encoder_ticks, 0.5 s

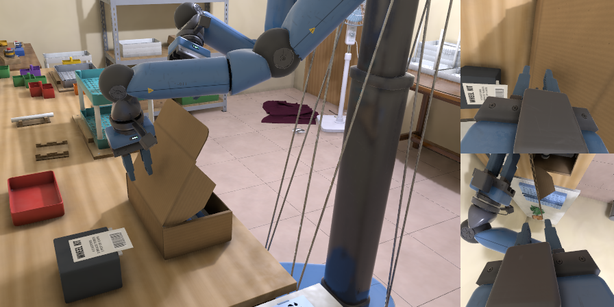R joints -8 -4 124 45 -88 96, 446 -6 330, 28 75 -60, -89 -3 -45, 30. L joints -16 37 50 13 -93 -73, 583 22 163, -17 -18 -97, -99 0 17, 30. Torso joints 798. Base. Camera 787 903 617, -40 -82 -42, -90 43 2
1958,2006,3454,2558,1043,3137,30,1868,2467,2618,2192,985,1216,30,798,0,0,2048

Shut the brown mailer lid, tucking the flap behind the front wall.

1956,1976,3427,2558,1107,3073,36,1868,2462,2609,2192,998,1214,0,798,0,0,2048
